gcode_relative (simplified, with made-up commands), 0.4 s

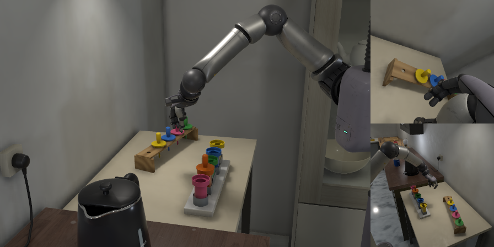R 559 -249 183, -1 0 -100, 33 -95 0, 28, tips 13 19 104, 20 60 106, 5 59 105, -8 34 55. Base. Camera 651 1008 658, -8 -94 -34, -100 10 -2

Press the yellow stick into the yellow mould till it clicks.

G91 G1 X37.2 Y-84.7 Z-22.4 A0.0 B-0.2 C-0.4 S28.0
